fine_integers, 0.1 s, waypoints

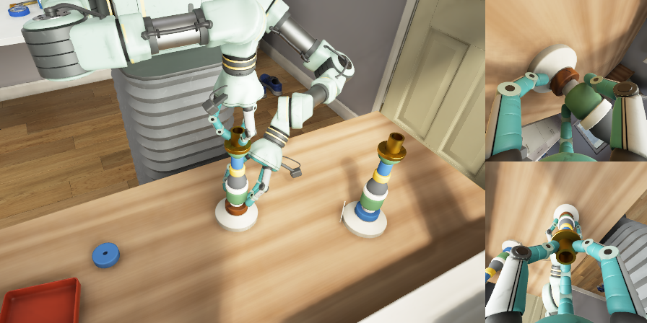R 472 3 264, 1 0 -100, -100 0 -1, 24, tips 0 -20 146, 17 10 145, -17 9 145. L 466 22 61, 27 -69 -67, 93 1 37, 64, tips 0 40 147, 34 -20 146, -35 -20 147. Camera 991 -264 724, -65 35 -68, 46 89 2
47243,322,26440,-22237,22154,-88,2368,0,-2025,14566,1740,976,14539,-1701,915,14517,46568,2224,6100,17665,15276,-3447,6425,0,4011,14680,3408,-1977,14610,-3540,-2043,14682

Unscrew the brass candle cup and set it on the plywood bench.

47354,311,26457,-21900,22511,-95,2947,0,-2356,14594,2058,1154,14574,-2016,1050,14551,46586,2115,5425,17663,15204,-3396,8086,0,4017,14685,5757,-2850,14726,-3492,-2006,14599
